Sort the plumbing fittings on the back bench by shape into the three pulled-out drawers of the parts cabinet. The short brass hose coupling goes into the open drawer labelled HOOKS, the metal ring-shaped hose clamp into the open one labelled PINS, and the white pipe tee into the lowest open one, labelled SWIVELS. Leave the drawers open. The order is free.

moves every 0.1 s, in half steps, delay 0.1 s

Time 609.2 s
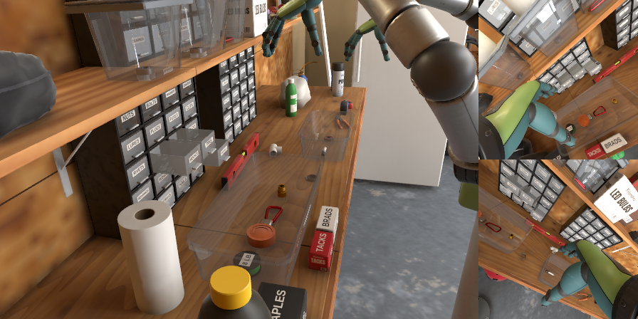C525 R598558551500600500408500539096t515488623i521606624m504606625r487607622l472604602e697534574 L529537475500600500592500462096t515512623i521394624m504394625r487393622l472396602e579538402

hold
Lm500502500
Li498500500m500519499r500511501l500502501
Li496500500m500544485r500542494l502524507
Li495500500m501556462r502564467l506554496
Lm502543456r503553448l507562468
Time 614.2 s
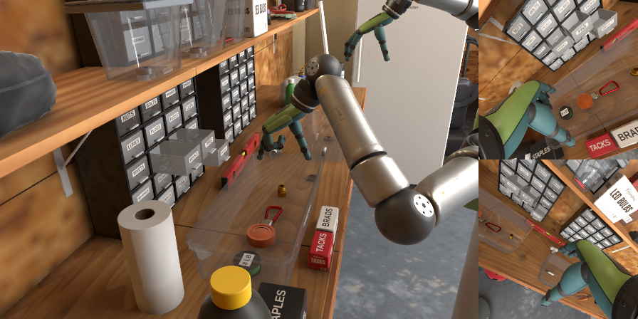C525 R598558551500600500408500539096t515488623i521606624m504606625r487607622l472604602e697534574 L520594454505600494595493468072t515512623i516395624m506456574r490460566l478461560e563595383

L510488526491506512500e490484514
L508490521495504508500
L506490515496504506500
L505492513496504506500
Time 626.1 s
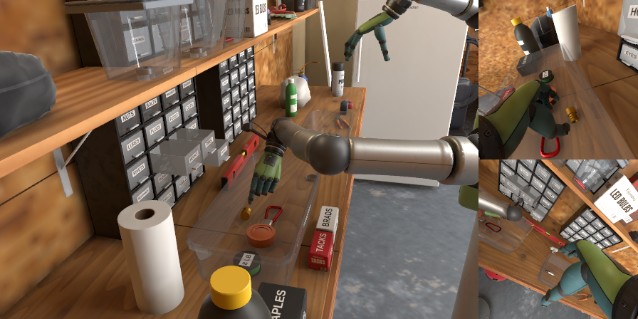C525 R598558551500600500408500539096t515488623i521606624m504606625r487607622l472604602e697534574 L501643492465593496518511598035t515488624i515419625m506456574r490460566l478461559e544589439

L500504500502496499500e501494504
L500502500
L500500500500500500500
hold
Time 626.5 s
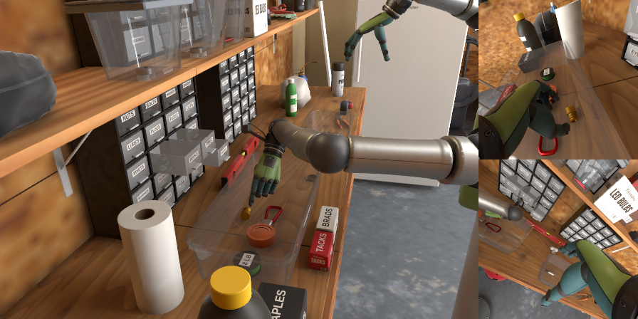C525 R598558551500600500408500539096t515488623i521606624m504606625r487607622l472604602e697534574 L500644492465594496515509598035t515488624i515419625m506456574r490460566l478461559e544589440

hold
L492514501
L483530500500502500500
L478542499
L478546499
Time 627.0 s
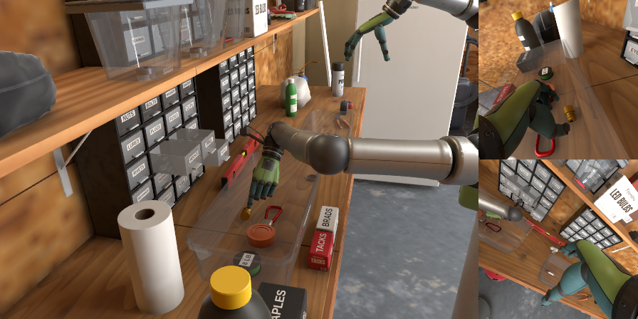C525 R598558551500600500408500539096t515488623i521606624m504606625r487607622l472604602e697534574 L499647492465594497516510598035t515488624i515419625m506456574r490460566l478461559e544590441

L483540500
L489528498
L496514499
L498508501
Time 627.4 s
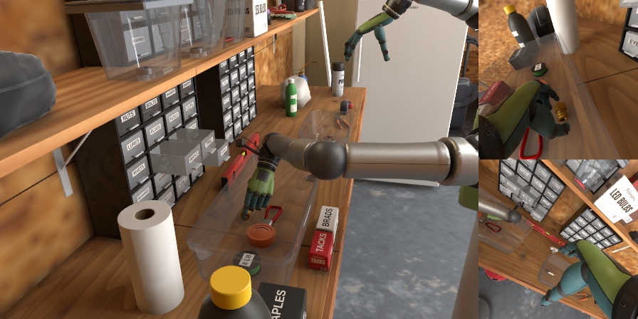C525 R598558551500600500408500539096t515488623i521606624m504606625r487607622l472604602e697534574 L495656492465594497516510598035t515488624i515419625m506456574r490460566l478461559e543594442

hold
L500500500
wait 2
Lt500496500i500503500
Lt500490500i500508500
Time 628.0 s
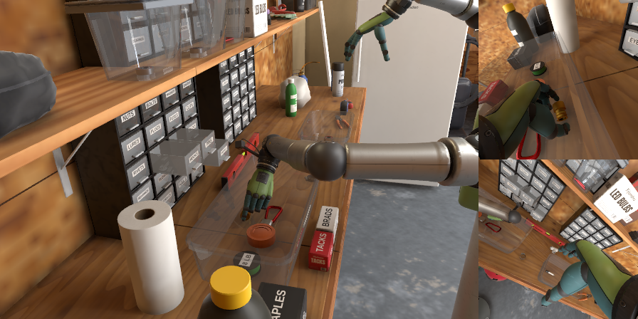C525 R598558551500600500408500539096t515488623i521606624m504606625r487607622l472604602e697534574 L495656492465594497516510598035t515488624i515419625m506456574r490460566l478461559e543595442

Lt500487500i500512500
Lt500489500i500512500
Lt500499500i500502500
Lt501495499i501506499m500500498r500499498l501500499
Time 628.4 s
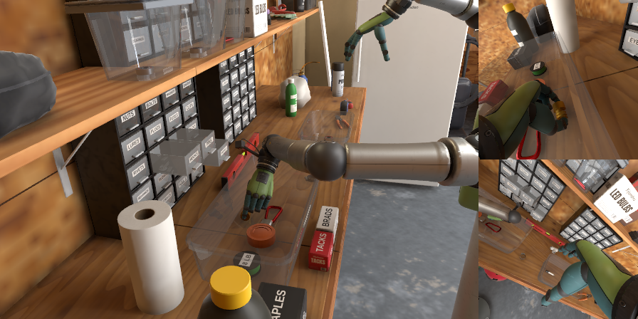C525 R598558551500600500408500539096t515488623i521606624m504606625r487607622l472604602e697534574 L495656492465594497516510598019t515477624i515429626m506456574r490460566l478461559e543595442

Lt501488497i502512497m500500497r500500497l501500497
Lt502484496i502515496m500500497
L502496499500502500500t501483496i501516496m500500497r500500497
L504476501500504500500i501516496m500500497r500500497l501499497e500482494
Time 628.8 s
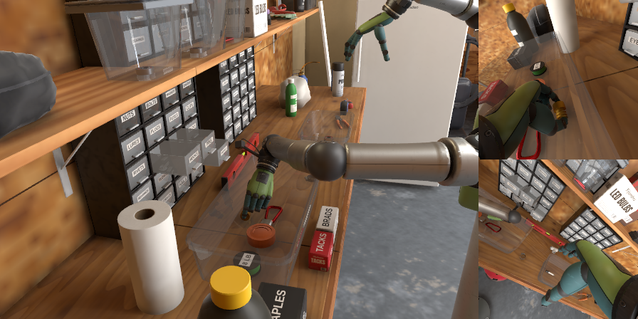C525 R598558551500600500408500539096t515488623i521606624m504606625r487607622l472604602e697534574 L495656492465594497516510598018t515476624i516430625m506456571r490460564l479461557e543595442

L507450502498508501500m500500497e502470487
L511422500496518501500m500500497r500500497e504460475
L511404500494528502500m500500497r500500497l500500498e504454464
L505398502494534500500e508452463
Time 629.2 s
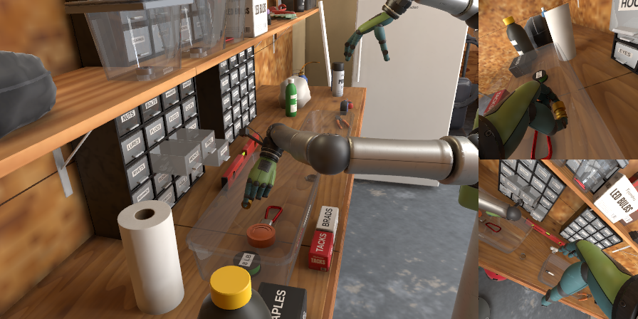C525 R598558551500600500408500539096t515488623i521606624m504606625r487607622l472604602e697534574 L497641492464593499529512595018t515476624i515431625m506456567r490460560l479460554e544586437

L497402503494536500500m500500497r500499497l500500498e508458465
L489412504492536503500e509464467
L484420504492536503500e510468469
L477430506494536500500m500499498r499499499l500499499e509474471
